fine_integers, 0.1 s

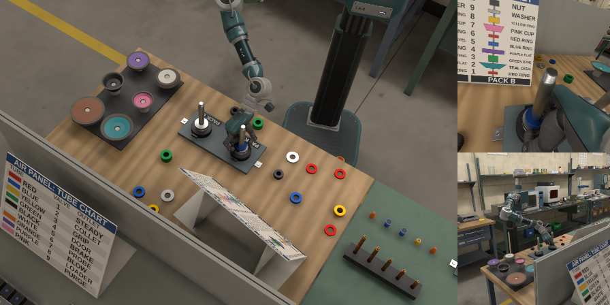R 588 -320 904, 36 27 -89, 64 -77 3, 33, tips 15 13 110, 15 79 110, 6 43 68, -10 41 59, -21 40 54. Base. Camera 1586 -187 2506, -51 -9 -85, -23 97 4
58824,-32004,90395,-27575,-10069,-6722,3323,1548,1292,10993,1539,7930,10977,636,4300,6791,-972,4068,5944,-2140,3995,5406,0,0,0

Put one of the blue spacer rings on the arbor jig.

58830,-31994,90537,-27584,-10076,-6732,3703,1458,1076,11024,1488,7993,10987,636,4341,7246,-976,4050,6261,-2126,4004,5576,-15,0,-1
